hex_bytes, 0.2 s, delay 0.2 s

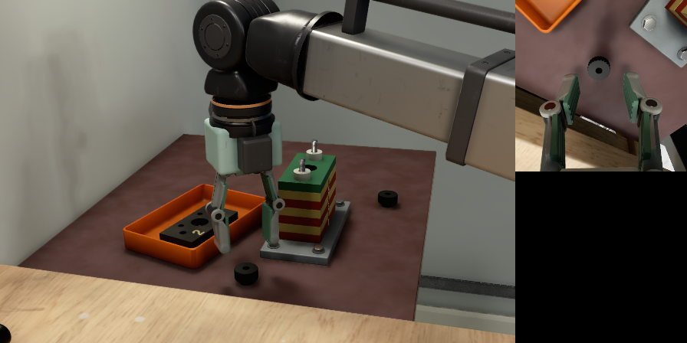R -22 338 673, 0 100 0, 94 0 35, 45. Base. Camera 399, -1 36 93, 100 3 0

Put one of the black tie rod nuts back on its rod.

800800800800800800889800800800
